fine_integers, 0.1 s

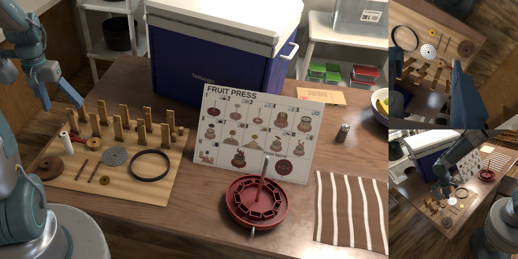R 464 118 1073, 0 0 -100, 0 100 0, 90. Base. Camera -298 -365 1706, 74 4 -67, 7 -100 2
46431,11759,107313,2,-31392,19,9000,0,0,0

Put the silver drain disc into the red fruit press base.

46451,11719,104588,2,-31396,18,9000,-12,-8,0
